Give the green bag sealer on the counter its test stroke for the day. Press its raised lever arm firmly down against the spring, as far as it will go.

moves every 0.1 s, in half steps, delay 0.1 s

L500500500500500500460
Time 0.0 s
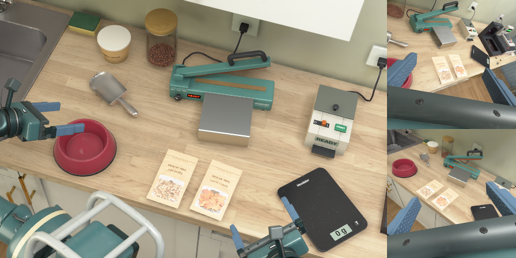C556 R548790387479538590586463536110e588836316 L442800453579544543559466427110e359839437

L506506508502500499460
L514516522503498500460
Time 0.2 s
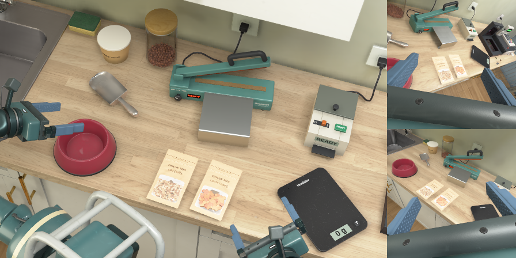C556 R548790387479538590586463536110e588836316 L442800453579544543559466427101e359839437

L528526536504496499460
L542534548509494498460
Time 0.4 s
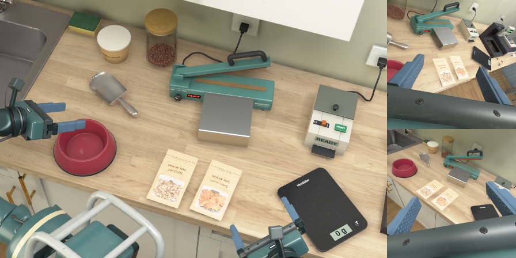C556 R548790387479538590586463536110e588836316 L444802457578543545560467427083e358840436

L555540558512494499460
L567542564510492500460
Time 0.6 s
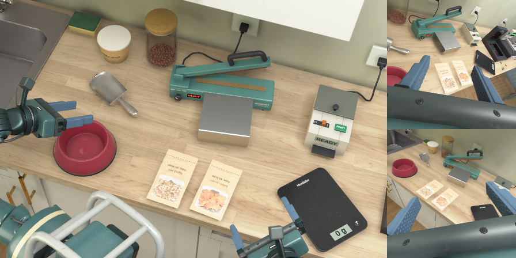C556 R548790387479538590586463536110e588836316 L450806462578541548561469427065e357840434

L579540563510492497460
L585536561510492497460
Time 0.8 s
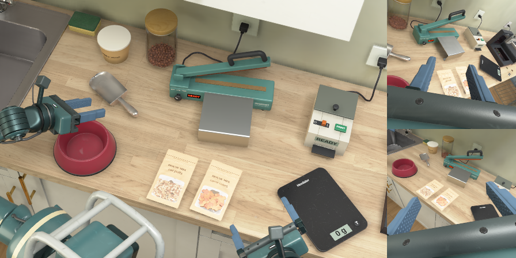C556 R548790387479538590586463536110e588836316 L457811470576539552564472428047e359839437

L588532558512492499460
L591528556512492499466e594534592
